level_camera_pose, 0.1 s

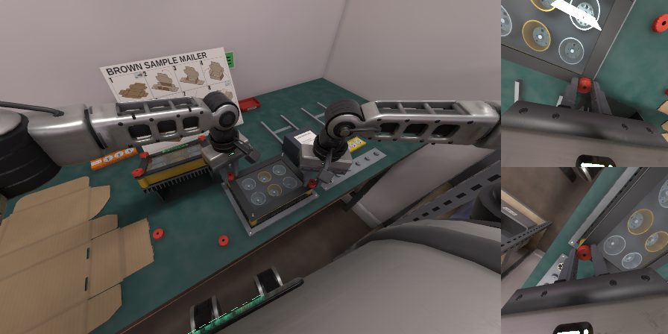R 176 394 274, 0 100 0, -99 0 14, 25. L -61 393 301, 0 100 0, -78 0 -63, 25. Base. Head -23 50. Camera 463, 0 77 64, 100 0 0
R544598319500600500401500514025 L485598325500600500422500437025 B500500500 E500500

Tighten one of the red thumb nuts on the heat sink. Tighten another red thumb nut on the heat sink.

R544598319500600501422500562019 L485598325500600500401500484019
